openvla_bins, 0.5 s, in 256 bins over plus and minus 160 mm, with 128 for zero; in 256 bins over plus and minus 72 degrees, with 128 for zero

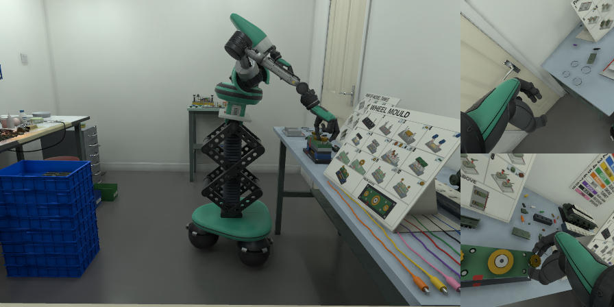R 392 -67 1259, -1 95 30, 90 13 -41, 33, tips 15 23 125, 24 71 126, 6 71 126, -10 40 66, -21 39 59. L 383 -528 2129, 0 96 26, -97 -7 24, 36, tips 15 -21 124, 24 -72 125, 6 -73 126, -10 -40 66, -21 -39 60. Base. Camera 1164, 2 -97 -26

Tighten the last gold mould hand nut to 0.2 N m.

128 129 128 128 58 109 88 128 128 128 128 128 128 128 128 128 128 128 128 128 128 128 128 128 128 128 128 128 95 128 128 128 128 128 128 128 128 128 128 128 128 128 128 128 128 128 128
